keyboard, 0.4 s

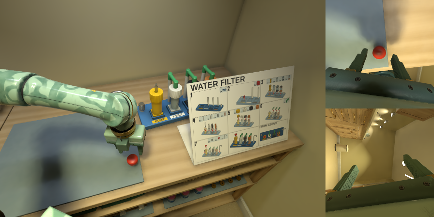R 113 679 -376, -77 -29 -57, 45 -88 -16, 110. L -109 482 280, 0 100 3, 100 0 -10, 58. Base. Camera 1423, 0 71 71, 100 0 0

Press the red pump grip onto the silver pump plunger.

L> a1 f9 s6 k1
